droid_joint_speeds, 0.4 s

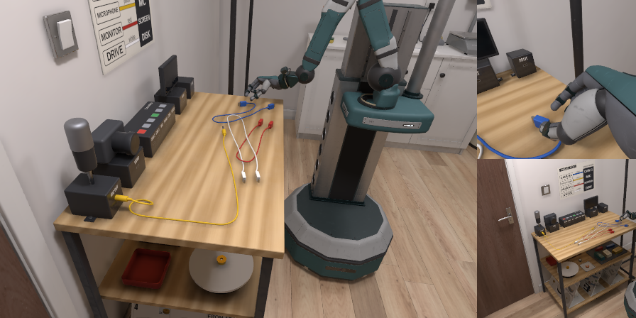R joints 98 21 144 -48 60, 25 -493 43, 43 -65 -63, -79 -61 9, 12, tips 15 28 124, 15 66 125, 6 43 74. Torso joints 480. Base. Camera 1232 -415 525, -83 -8 -55, -12 99 5

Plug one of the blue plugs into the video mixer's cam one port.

[-0.03, 0.39, -0.11, -0.49, -0.01, 0.87, 0.000, 0.010, 0.001, 0.000, -0.006, 0.000, 0.000, 0.000, 0.000, 0.000, 0.000, 0.000, 0.000]
